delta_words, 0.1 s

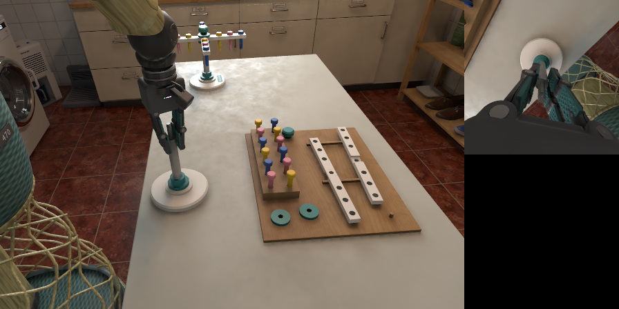R -145 416 588, 0 100 0, -87 0 -48, 19. Base. Camera 573, -2 62 79, 100 2 0

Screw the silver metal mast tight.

R up 1 cw 2 close 19 B500500500
